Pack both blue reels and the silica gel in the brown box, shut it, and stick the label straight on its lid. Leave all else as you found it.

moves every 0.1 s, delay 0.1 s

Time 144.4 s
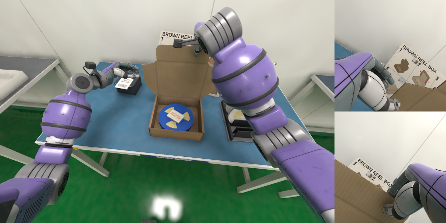C552 R525559372504588547509453588004t515536624i521556626m504556625r487557622e566573287 L464584374591534523524500403032t515476624i521430625m504430625r487429622e420593269

R500502500t500507498i500496498m500499499r500498499
R499504496503500499500t501515494i499492496m500498498r501497499
R499505490507500499500t502522491i499490495m501497497r501497499
R498508483512500499500m501495497
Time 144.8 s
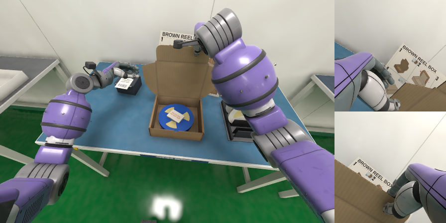C552 R525559371505587549509451586000t515539624i521553625m504554625r487555622e567575285 L464584374591534523524500403032t515476624i521430625m504430625r487429622e420593269

R498511479516500498500i499488495m501493497r501495498
R498514478518501498500m500493497
R498518481518501498500e513525466
R499521485518500498500e512522466
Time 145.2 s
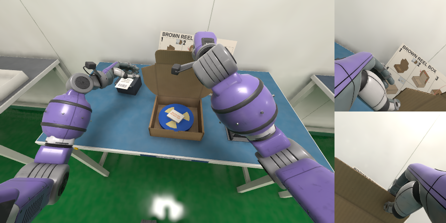C552 R524561363507572569508431572000t515541623i521554625m504554625r488555622e572585274 L464584374591534523524501403032t515476624i521430625m504430625r487429622e420593269

R499524488518500498500e509522465
R500527491517501498500e505521467
R500527494517501498500
R500526497517500498500r500495498
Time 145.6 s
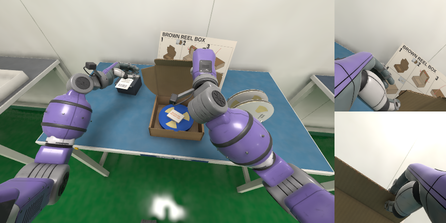C552 R524566358509551586506414551000t515542623i520555626m504555625r488555622e575593261 L464585374591534523524500403032t515476624i521430625m504430625r487429622e420593269

R500523498518500499500
R500521499517500499500t502518492i500488495m500493497r500497499
R500519501516500498500
R500515502512500498500
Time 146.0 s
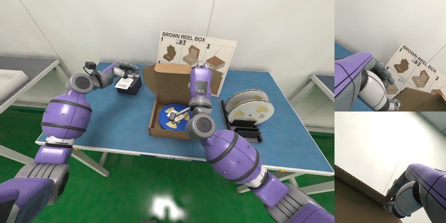C552 R524572356510527596503404527000t515541623i521554625m504555625r487554622e573597254 L464584374591534523524500403032t515476624i521430625m504430625r487429622e420593269

R500512502507500499500
R500508502
hold
hold
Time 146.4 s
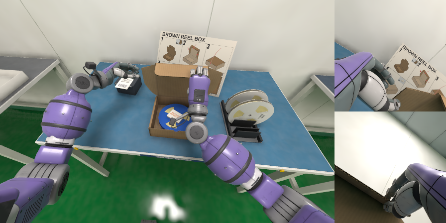C552 R524574357511516598502401516000t515541623i522555625m503556625r487554622e573597254 L464584374591534523524501403032t515476624i521430625m504430625r487429622e420593269

R500506501t501510497i499494498m501496499r500499500
Rt500499500i500499500m500499500r500499500
R500505500i500501500m500501500r500501500
R500504499t500499500i500501500m500502500r500502499
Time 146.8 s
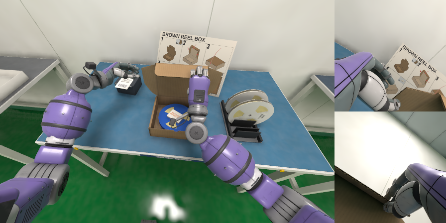C552 R524575357511517598502401517002t515539624i522556626m504556626r487555623e573598253 L464584374591534523524500403032t515476624i521430625m504430625r487429622e420593269

R499502495t500499499i500501499m500502499r500502499
R499499490t500497499i500501499m500502499r500502500
R498496482500499501500t500491500i500508499m500508499r500511500
R499494476499499502500t500496501i500504499m500503499r501506499
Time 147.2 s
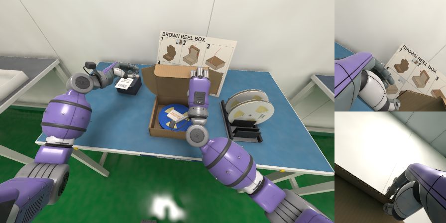C552 R523574353510518598502402517008t515537623i522560626m504560626r487559622e573598252 L464584374591534523524500403032t515476624i521430625m504430625r487429622e420593269

R502495478497498504500t500492501i499508499m500507499r501507499
R506496484496497507500t500491501i499509499m500509499r501508499
R511499494494496510500i499507500m501509499r500506500e513497492
R515502501492495512500i500502500m501503500r500504500
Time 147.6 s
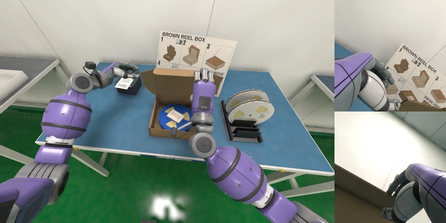C552 R525573345504524597511403524032t515525624i521572625m504573624r488573621e578599245 L464584374591534523524500403032t515476624i521430625m504430625r487429622e420593269

R518503505490494514500i500499501m500498501r499500500
R520505505490493515500t500499500r499498500
R521505505490493515500
R522505505490494515500i500499500m500496500r500498500
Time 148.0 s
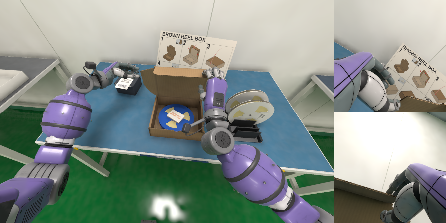C552 R532574347490535593525410537033t515524624i521571626m504573626r487572622e583596243 L464584374591534523524500403032t515476624i521430625m504430625r487429622e420593269

R522505505490494515500
R522505505490494515500e525483496
R522506505490494514500m500500499
R522504505490493515500m500501500
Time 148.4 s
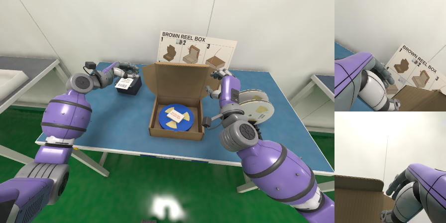C552 R541577349471546584540426554031t515524624i521571626m504569625r487571622e595589241 L464584374591534523524501403032t515476624i521430625m504430625r487429622e420593269

R522504505490493515500
R521504505490494514500
R521505506490494514500
R520505508491494514500
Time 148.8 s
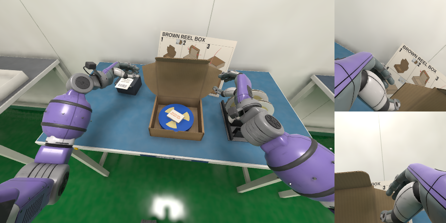C552 R548579351455549575548442566032t515523624i521570625m504570625r487571622e602582239 L464584374591534523524500403032t515476624i521430625m504430625r487429622e420593269

R519505509490493515500
R517505510490493515500
R515505511490493514500
R514506513490493515500
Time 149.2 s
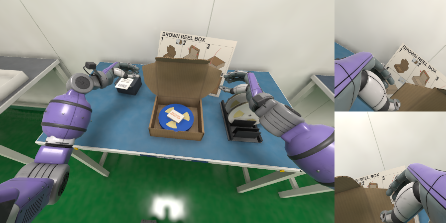C552 R555581354438547563551463578032t515523624i521570625m504570625r487571622e609574240 L464584374591534523524500403032t515476624i521430625m504430625r487429622e420593269

R512505515490493515500
R510506516490494514500
R508506517490494513500
R506505517491494513500
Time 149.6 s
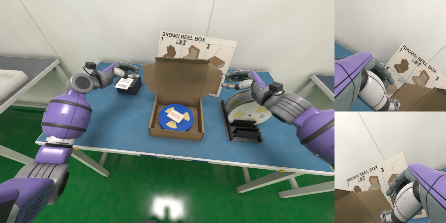C552 R559583360423540549548486587032t515523624i521570625m504570625r487571622e614563246 L464584374591534523524500403032t515476624i521430625m504430625r487429622e420593269

R505503514493496509500
R503502508495498505500 L500500500
R501501503498499502500
R500501501499499501500
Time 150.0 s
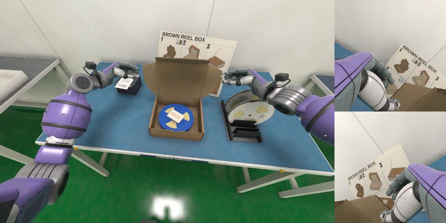C552 R561584365416534541544499590032t515523624i521570625m504570625r487571622e615552255 L464584374591534523524500403032t515476624i521430625m504430625r487429622e420593269

hold
hold
R497502501t500503500i500497500m500497500r500497500 L503501501t500497500i500503500m500502500r500504500
R493503503t500502500i500498500m500499500r500495500 L508503502t500495500i500505500m500505500r500505500
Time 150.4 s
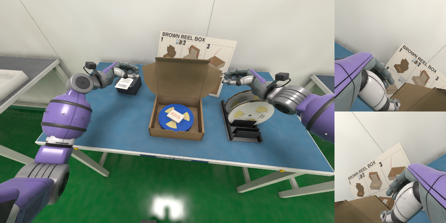C552 R560585365415534541543500590031t515524624i521570625m504570626r487570622e615551256 L465585374591534523524500403031t515476624i521430625m504430625r487430622e420593269

R486506506t501507499i500496499m500498499 L516506504
R481508508501501500500t500503500i500497500m500497500 L521508505t500496499m500501500
R482508508t500504499i500497499m500498499 L519507504t500499500m500501500
R487506506t499500500i500500501m500499500 L515505503501500500500
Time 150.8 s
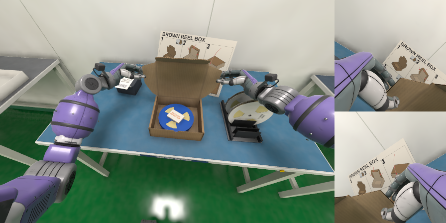C552 R554587367415533541544499590023t515529624i521566625m504567625r487566622e612556258 L471587376591534523524500403022t515471624i521435625m504434625r487434622e423594270

R493502504t500502500i500499500 L508502502
Rt500506499i500497500m500498500
Rt500499500i500499499m500501500
Ri500501500m500499500 L500501499
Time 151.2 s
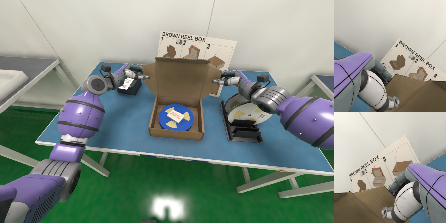C552 R552588369415533542544499590017t515532623i521564625m504566625r487566622e610560259 L474588377591534523524501403022t515471624i521435625m504435625r487434622e426595271

Rt500496501
L500500500e486494500
Le471486502
Le464480504
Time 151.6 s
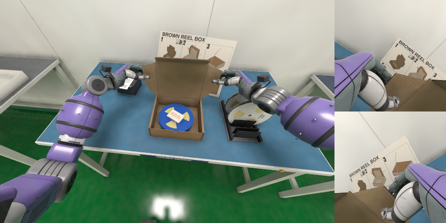C552 R552588369415533542544499590022t515529624i521565625m504565625r487566622e610560259 L474588377591534523524501403022t515471624i521435625m504435625r487434622e424594271

Le466478505
Le468476506
Le473475507
L500500500e476474508
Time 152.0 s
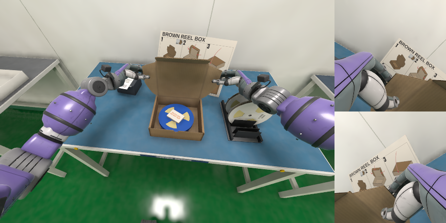C552 R552588369415533542544499590022t515528624i521565625m504565625r487566622e610560259 L474588377591534523524501403022t515471624i521435625m504435625r487434622e410585273

Le479473508
Le482474509
Le485475509
Le488477508
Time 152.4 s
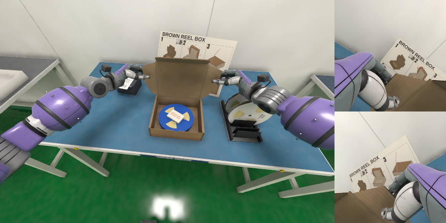C552 R552588369415533542544499590022t515528624i521565625m504565625r487566622e610560259 L474588377591534523524501403022t515471624i521435625m504435625r487434622e401574276

Rt500505500i500496500m500496500r500495500 Lt500496500i500505500m500505500r500506500e492483506
R499500500
Rt500505500i500495500m500496500r500495500 L501501500t500496500i500505500m500505500r500506500
R498500501t500504500i500495500m500496500r500495500 Lt500496500i500505500m500505500r500506500
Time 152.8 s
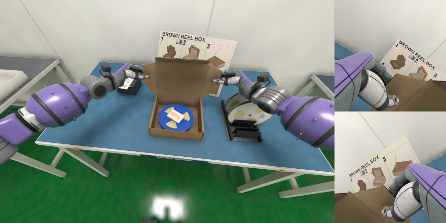C552 R551588369415533542544499590013t515533624i521561625m504562625r487561622e610560259 L474588377591534523524501403013t515468624i521439625m504439625r487439622e397567279

Rt500504500i500495500m500496500r500495500 L502501500t500496500i500505500m500505500r500506500
R499501501t500504500i500495500m500496500r500495500 Lt500496500i500506500m500505500r500506499
Rt500499500i500495500m500496500r500495500 L501501500t500496500i500506500m500505500r500501499
R499501500t500499500i500495500m500496500r500499500 L501500501t499500500i500506500m500505500
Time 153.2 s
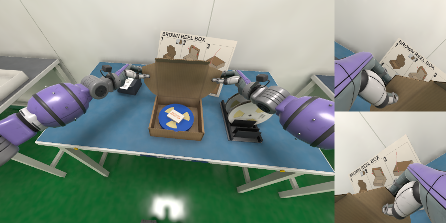C552 R551588369415533542544499590006t515536625i521556625m504557625r487557622e610560260 L475588377591534523524501403004t515464625i521445626m504445625r487444622e398568279

R498501500i500495500m500496500 L502501501t500498499i500502499m500500499r500501499
R498501501m500496500 Lt501492498i500503498m500501499
R497501499500501499500t500504499i500498499m500501500r501498499 L504501498500499500500t501486495i499506496m500501498
R496501496500504499500t501510497i500496498m500500499 L505501495500496500500t502484495m500503499r501501500
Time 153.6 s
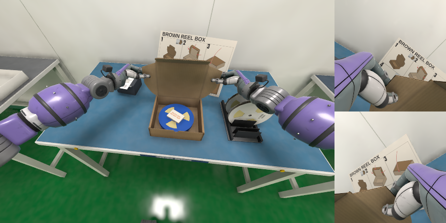C552 R551588369416534542544499590003t515534625i521551626m504553625r487556622e609561260 L475588377591534523524501403001t515464625i521449626m504447625r487444621e398568279

R495501492500508499500t501515495i499494497m500498498r500497499 L505501491500491501500t502484495i499507497m500505499
R494500488500513498500i499492496r500497499 L504501487501487502500t502487496i500509497m501506498r501503499
R493501486500516498500m500496498 L504501485501483502500t502489496m501507497r500505498
R492501485501517498500r501496498e476539481 L505501484501483501500e535543471
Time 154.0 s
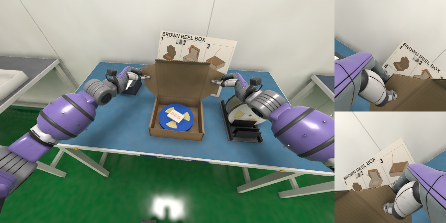C552 R549589365425537555558497581000t515538623i521551625m504554625r487557622e604576252 L476588373585536538540503408000t515460624i521448626m504445626r488442622e407585268

R490502485502517498500r501495498e474535484 L507502484502483501500e538537473
R488502485502516498500e470534487 L509502484502484502500
R485503485502515499500e467532489 L510503483502484502500
R484504486502514498500 L512504483502485501500
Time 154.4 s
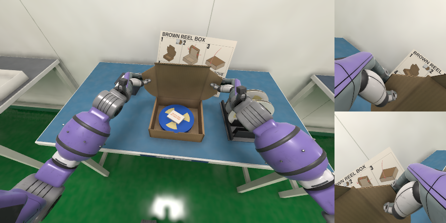C552 R547589360439537570574493567000t515540623i521552625m504554625r487557622e596586247 L477589368574537556558506419000t515460623i522448626m504446626r487443622e418596260

R483505486502514498500t502509497i499490496 L512505483503485501500
R484506487502513498500i499491497r500498499 L512506484503487502500e536515479
R483507487502512498500 L513507484502488503500e526509484
R484508488502511497500 L512508485502489503500t501489497r500499501e521506487
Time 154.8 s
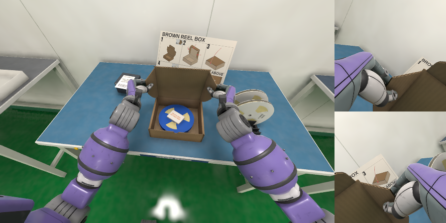C552 R543590355456536582585489551000t516540623i521554626m504553624r488553620e583597243 L480590361560536571573512433000t516460623i522447626m504447625r488447620e434605250

R484509489502510497500t500508497 L512509486503490502500e519505487
R486510490502508497500 L511510488503492502500e515504488
R488510491503506497500 L510510489503493502500t499488496r500501500e512503489
R489511492503504497500t498509497m500499500r500501501 L508510490503495502500e506502490
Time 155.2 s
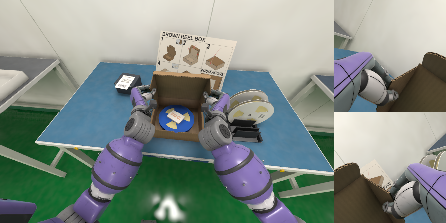C552 R539593350471534590592482536000t517539623i521555626m504552624r488553620e570603238 L483593355547534582582517446000t517461624i522445627m505448624r488446621e442607243

R490512492503503497500 L507511491503497503500e502501491
R491513492502502497500 L506513491503498503500e499500492
R491515492502501497500 L506514491503499503500e497500492
R492516493502501496500 L506515492503499503500e496500494
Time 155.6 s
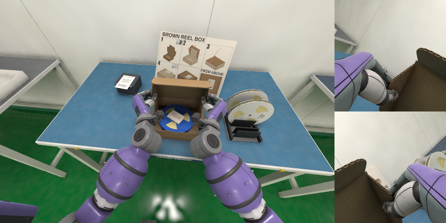C552 R538596346477531592593477530000t517540623i521557627m504552624r488554621e567605235 L483596352541530586584523451000t517460624i522444627m505449624r488447621e443607241

R493516493503501496500t497508497i500486495r500499500 L505516492503499503500t498489496m500502499r500501500e493500496
R494516493503501496500 L504516492504499503500e489499500
R495517494503501496500 L503516493504499504500e489498501
R496516493503501496500t497507498r500499499 L501515493504498504500e494499499
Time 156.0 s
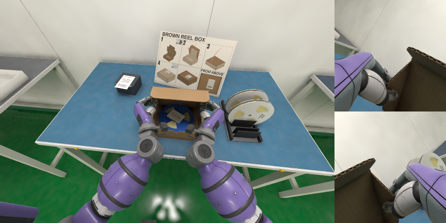C552 R537601342483527595592470525000t517540624i522557627m504552624r488553621e565605231 L483601348537526589585529456000t517460624i522443627m504449624r488448621e440607238

R497517493503501496500 L500516493503498503500
R498517494502502496500 L500517494503498503500
R499515496502502497500 L500514495503498503500e495499502
R499511497502501498500 L500510496502499503500
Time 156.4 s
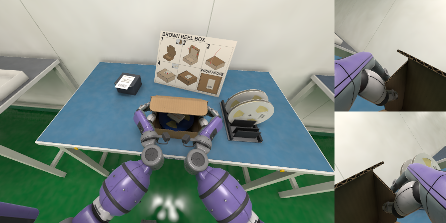C552 R537607339488522597591464519000t516539624i522556626m504551624r488552620e563606228 L482607345532522592585536462000t517461624i522444627m504449624r488448621e438607237

R499508499501500498500 L500507498501500502500
R499505500i498486495 Li498514495r500501500
hold
hold
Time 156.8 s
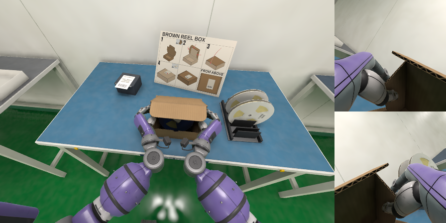C552 R538609338489521597591463518001t516537625i522555626m504551624r488552620e563606227 L482609344531521593585537463000t517461625i521445627m504450624r488449621e437607238

L500501500t499491497i499511496
L500501500500500500500t499496499i500504499
Lt500501500i500499500m500499500r500499500
L500500499i500498500m500498500r500498500
L499500499t500502500i500498500m500497500r500497500
L499500498i500498499m500497500r500497500
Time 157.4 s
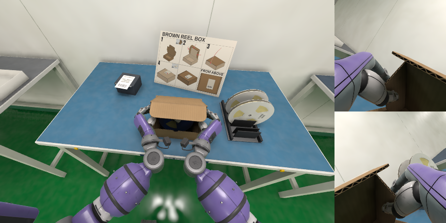C552 R538609338489521597591463518001t516537625i522554626m504551624r488552620e563606227 L482609343531521593585537463002t517463625i521442627m504449624r488448621e437607237

L497498494499501502500t500505499i500495499m500495500r500493500
L494496487498502503500t499509499i500490499m500489501r500492500
L490494480496503505500t499508500m500488502r500491500
L488493475495504506500t499501500i500500499m500496501r500496501
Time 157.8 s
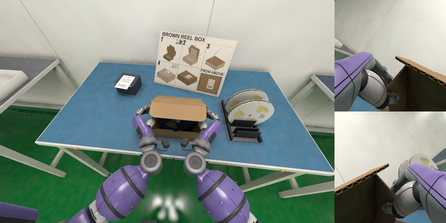C552 R538609338489521597591463518001t516537625i522554626m504551624r488552620e563606227 L480608339532524592583539461017t516470624i521435626m504440624r488440621e432606233

L487490479495505508500t499503500i500499499m500495500r500494501
L487488488494506509500i500499500m500497500
L488484500492507511500t500505500i500495500m500494500r500494500
L489481509491508513500t500503500i500498500m500497500r500497500
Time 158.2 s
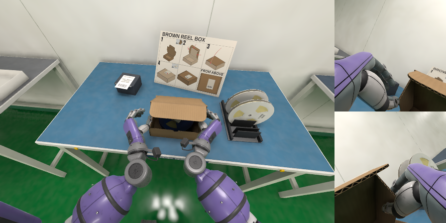C552 R538609338489521597591463518001t516537625i522554626m504551624r488552620e563606227 L476605332535534587576544452024t515473624i521434625m504434625r488434622e424603228

L490480514491509514500t500505500i500496500m500495500r500495500e472488524
L492479516491509514500t500503500m500497500r500497500e472486532
L497477516490509514500t500505500i500495500m500495500r500495500e477486537
L504477516490509514500t500502500i500497500m500498500r500498500e485487541
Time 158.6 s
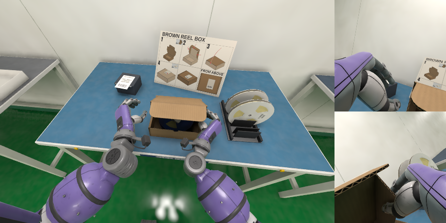C552 R538609338489521597591463518001t516537625i522554626m504551624r488552620e563606227 L471596337536555575558550436034t515478624i521429625m504429625r487428622e410596240

L509476515490509514500t500504500i500496500m500496500r500496500
L513476515490509514500
L517477512490510514500t500505500i500496500m500496500r500496500
L520480509490510514500t500503500
